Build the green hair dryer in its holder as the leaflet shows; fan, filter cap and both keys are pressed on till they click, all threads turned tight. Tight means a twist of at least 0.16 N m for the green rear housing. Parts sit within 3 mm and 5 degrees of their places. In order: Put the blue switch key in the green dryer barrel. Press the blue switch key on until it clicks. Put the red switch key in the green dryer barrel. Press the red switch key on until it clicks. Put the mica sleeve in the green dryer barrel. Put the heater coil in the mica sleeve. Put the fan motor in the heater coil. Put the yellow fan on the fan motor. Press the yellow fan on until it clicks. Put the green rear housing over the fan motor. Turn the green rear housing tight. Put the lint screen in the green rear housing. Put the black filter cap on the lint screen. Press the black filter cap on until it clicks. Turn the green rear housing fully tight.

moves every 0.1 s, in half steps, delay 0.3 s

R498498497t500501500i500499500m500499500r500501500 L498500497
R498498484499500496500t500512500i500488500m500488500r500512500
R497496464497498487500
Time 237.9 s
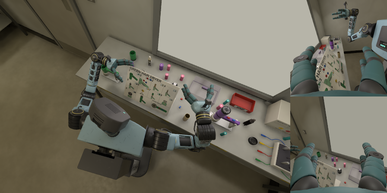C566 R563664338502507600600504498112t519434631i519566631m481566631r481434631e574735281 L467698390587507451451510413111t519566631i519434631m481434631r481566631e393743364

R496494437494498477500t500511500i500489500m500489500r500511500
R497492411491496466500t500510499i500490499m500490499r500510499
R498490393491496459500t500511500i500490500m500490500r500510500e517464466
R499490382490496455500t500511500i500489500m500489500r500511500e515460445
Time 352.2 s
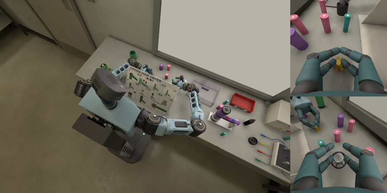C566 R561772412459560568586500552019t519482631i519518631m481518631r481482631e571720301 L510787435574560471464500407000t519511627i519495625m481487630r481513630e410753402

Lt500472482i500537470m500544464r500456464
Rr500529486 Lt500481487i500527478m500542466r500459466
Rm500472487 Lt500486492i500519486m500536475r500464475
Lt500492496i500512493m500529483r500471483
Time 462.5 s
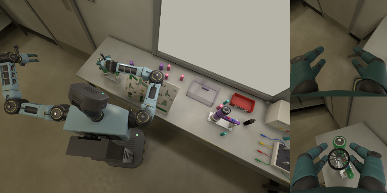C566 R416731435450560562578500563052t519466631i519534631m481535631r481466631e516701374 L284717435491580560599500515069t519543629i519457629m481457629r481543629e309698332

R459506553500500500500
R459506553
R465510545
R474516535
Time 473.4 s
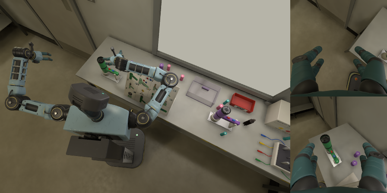C566 R444712429462559571588500547112t519434631i519566631m481565631r481434631e534691364 L309720438492587549599501515075t519545632i519454631m481454631r481547632e310696337

R645510492500532500500 L637512519479500496500t500504500i500493500m500493500r500506500e535466574
R645510492502532499500 L637512519479500496500e541468578
R645508492502532499500 L636512518479500496500
R645508492502532499500 L637512519479502496500t500503500m500494500
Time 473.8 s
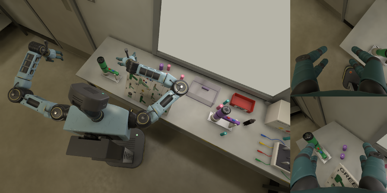C566 R468713427475559577595500531112t519434631i519566631m481565631r481434631e547692352 L331723441494592538599500516051t519536631i519468631m481468631r481533631e314693347

R644508490500532500500 L637512519479502496500
R642508491500532500500 L637514519481500495500
R639508490500530500500 L636514518481500495500
R633508492502530499500 L636514518481500495500
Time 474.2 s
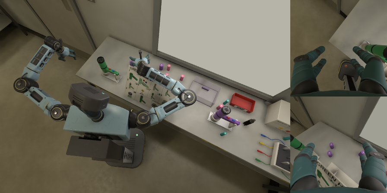C566 R492714426489558581599500513112t519434631i519566631m481565631r481434631e557695338 L354725444495596527599501515066t519542631i519459631m481459631r481541631e321688360

R611506493502524499500 L636514518480500497500
R582504495502520499500 L636514518480500497500
R548502496 L632514518482500496500
R524500498 L623514518484500495500
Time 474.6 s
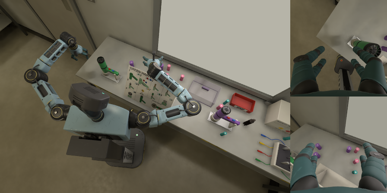C566 R515716425503558582600500496112t519434631i519566631m481565631r481434631e562697324 L376727446497599515599500515067t519542631i519459631m481458631r481541631e334686373

L602512514485500494500
L576508508489500497500
L545504502
hold
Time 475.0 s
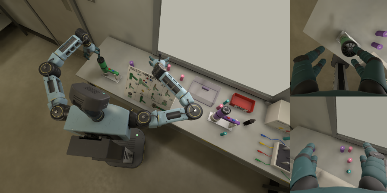C566 R523717424508557582599500490112t519434631i519566631m481565631r481434631e563697318 L398730449499600504599501516067t519542631i519459631m481458631r481542631e352685384

hold
hold
hold
hold
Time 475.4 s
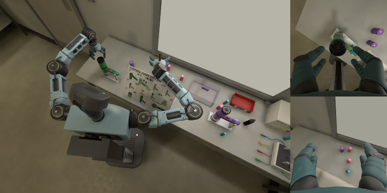C566 R523717424508557582599500490112t519434631i519566631m481565631r481434631e563697318 L406731450499600500599501516067t519542631i519459631m481458631r481542631e363686387

hold
hold
R496498497
R494498497 L496498497
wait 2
L496500497
hold
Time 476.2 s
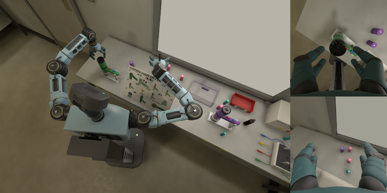C566 R523717424508557582599500490112t519434631i519566631m481565631r481434631e563697318 L406731450500600500599500516067t519542631i519459631m481458631r481542631e363686387

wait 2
L498520497
L498542497e497512502
L496564497
L496572497
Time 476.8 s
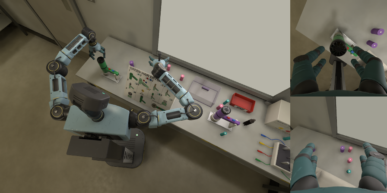C566 R523717424508557582599500490112t519434631i519566631m481565631r481434631e563697318 L406731450500600500599500516067t519542631i519459631m481458631r481542631e362686387

L496572497
L498566497
L498556497
L498542497
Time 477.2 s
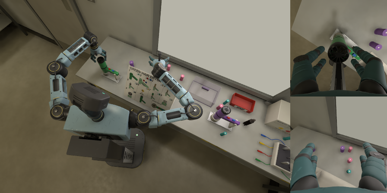C566 R523717424508557582599500490112t519434631i519566631m481565631r481434631e563697318 L405741450499600500599501515067t519542631i519459631m481458631r481542631e361688387

L498526497
hold
hold
Lt500495500i500506500m500506500r500495500
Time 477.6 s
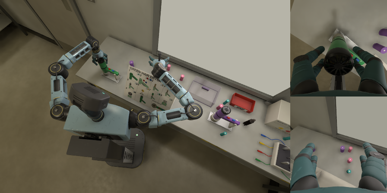C566 R523717424508557582599500490112t519434631i519566631m481565631r481434631e563697318 L405750450500600500599500516067t519542631i519459631m481458631r481542631e360693388

Lt500488500i500512500m500512500r500488500
hold
Lt500488500i500512500m500512500r500488500
Lt500495499i500508499m500507499r500493499
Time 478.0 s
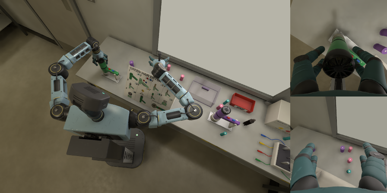C566 R523716424508557582599500490112t519434631i519566631m481565631r481434631e563697318 L405751450500600500599500516063t519540631i519460631m481460631r481540631e360693388

Lt500482495i500527492m500526492r500474492
Lt500470488i500545478m500543479r500457479
Lt500465485i500550471m500549472r500452472
Lt499468486i500548473m500546474r500455474
Lt499470488i500546475m500544476r500457477
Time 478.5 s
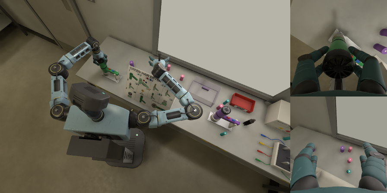C566 R523717424508557582599500490112t519434631i519566631m481565631r481434631e563697318 L405751450500600500599500516043t519530631i519470631m481471631r481528631e360693388

Lt499472489i500544477m500543478r500459479
Li500544478m500542479
Lt499473490i500543479m500541479r500460480
Lm500541480
hold
Lt499474490i500542479m500540480r500461481
L499496498
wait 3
L499496498500508500500
L499496498499516498500
L498496497499522498500
L498496497501524497500
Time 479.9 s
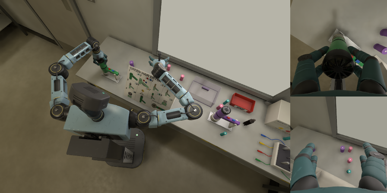C566 R523717424508557582599500490112t519434631i519566631m481565631r481434631e563697318 L405751450499600500599501516041t520528630i519471631m481472631r481527631e360693388

L498496497502526499500
L498496497502524499500
L500496496500520500500
L500496496500516500500i501543479m501541480r501461481
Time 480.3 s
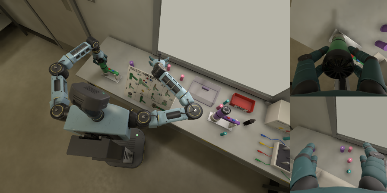C566 R523717424508557582599500490112t519434631i519566631m481565631r481434631e563697318 L405751450500600500600500506041t520528630i519471631m481472631r481527631e360694388

L500496496499512498500
L498496497501510497500
L498496497501510497500
L499496498502510499500
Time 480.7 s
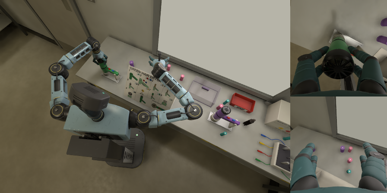C566 R523717424508557582599500490112t519434631i519566631m481565631r481434631e563697318 L405751450499600500600501495041t520528630i519470631m481472631r481527631e360694388

L499496498500510500500
L499496498500510500500
L498496497499510498500
L498496497501510497500
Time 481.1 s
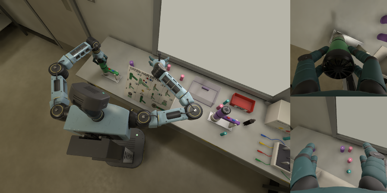C566 R523717424508557582599500490112t519434631i519566631m481565631r481434631e563697318 L405751450500600500599500490041t520528630i519471631m481472631r481527631e360694388

L498496497501510497500
L500496496502512499500
L500496496500516500500i501543479m501540480r501461481
L498498497500498500500i501543478m501540480r501461481
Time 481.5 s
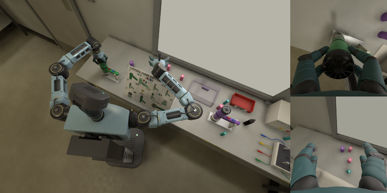C566 R523717424508557582599500490112t519434631i519566631m481565631r481434631e563697318 L405751450499600500599501485041t520528630i519471631m481472631r481527631e360694388

Lt498474491i501543478m501540480r501460481
Li501543478m501540480r501460480
L498498497i501543478m501540480r501461480
Li501543478m501540480r501461480
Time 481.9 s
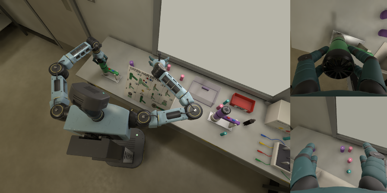C566 R523717425508557582599500490112t519434631i519566631m481565631r481434631e563697318 L405751450499600500598501482041t520528630i519470631m481472631r481528631e360694388

Lt499482495i501530489m501528490r501473490
Lt500496500i500507499m500507499r500493499
Lt500501500i500498500m500498500r500502500
Lt500503500i500496500m500496500r500503500
Lt500506500i500494500m500493500r500507500
Lt499513500i500488500m500487500r500514500
Lt499513500m500487500r500512500
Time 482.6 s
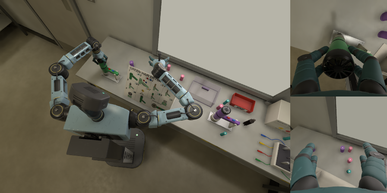C566 R523717424508557582599500490112t519434631i519566631m481565631r481434631e563697318 L405751450499600500599501485044t520530631i519469631m481471631r481529631e360694388

Lt499507500i500494500m500492500r500508500
Lm500498500r500502500
Lt500499500
hold
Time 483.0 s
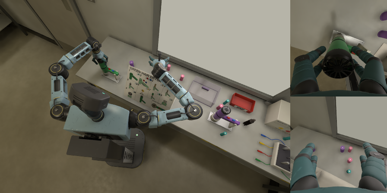C566 R523717424508557582599500490112t519434631i519566631m481565631r481434631e563697318 L405751450499600500599501484065t519541631i519460631m481460631r481540631e360694388

hold
hold
hold
L498500497
hold
hold
L499500498
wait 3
L498478497
L498454497
L498430497
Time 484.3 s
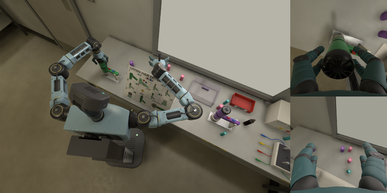C566 R523717424508557582599500490112t519434631i519566631m481565631r481434631e563697318 L405751450499600500599501484068t519543631i519458631m481458631r481542631e360694388

L498420497t500505500i500494500m500494500r500506500
L497414490t500517500i500482500m500482500r500518500
L494416478t500520501i500477500m500477500r500524500
L488428450t500517501
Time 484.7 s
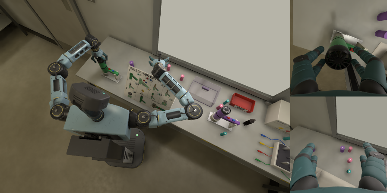C566 R523717424508557582599500490112t519434631i519566631m481565631r481434631e563697318 L405744450500600500599500484068t519543631i519458631m481458631r481542631e360692388

L482440419t500510500
L476454396
L475462390r500501500
L478470404
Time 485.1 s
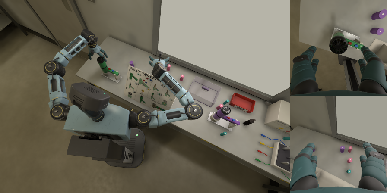C566 R523717424508557582599500490112t519434631i519566631m481565631r481434631e563697318 L404731446500600501599501484111t519563632i519436631m481436631r481564631e358686386

L484480426
L491488455
hold
hold
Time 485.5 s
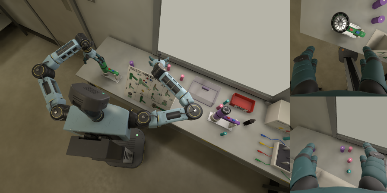C566 R523716424508557582599500490112t519434631i519566631m481565631r481434631e563697318 L401725429500600501599501484111t519566631i519434631m481434631r481566631e345684380

hold
hold
hold
hold
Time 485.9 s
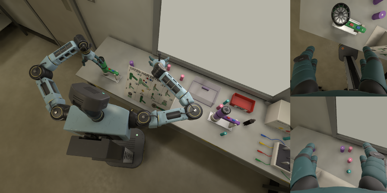C566 R523717424508557582599500490112t519434631i519566631m481565631r481434631e563697318 L400724426500600500599501484111t519566631i519434631m481434631r481566631e342683378

hold
hold
hold
hold
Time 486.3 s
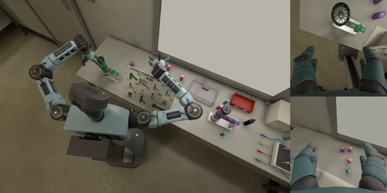C566 R523716424508557582599500490112t519434631i519566631m481565631r481434631e563697318 L400724426499600500599501484111t519566631i519434631m481434631r481566631e342683378

hold
hold
hold
hold
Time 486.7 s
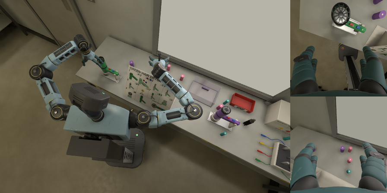C566 R523716424508557582599500490112t519434631i519566631m481565631r481434631e563697318 L400724426499600500599501484111t519566631i519434631m481434631r481566631e342683378

done
